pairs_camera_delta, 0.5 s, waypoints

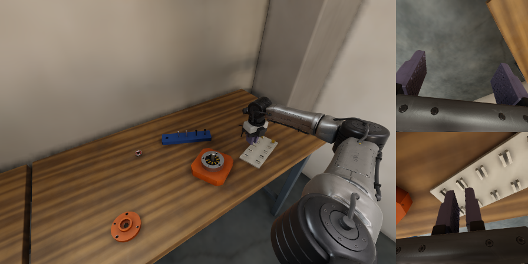R 246 35 858, 0 76 65, 90 -28 33, 13. L -366 320 177, 0 76 65, 26 -62 74, 94. Base. Head -75 40. Camera 1516, 0 -76 -65

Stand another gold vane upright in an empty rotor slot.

R: position x=+119 y=-21 z=+47 rotation rx=-0.2 ry=-18.4 rz=-15.6 grip=+3 | L: position x=+0 y=-1 z=+0
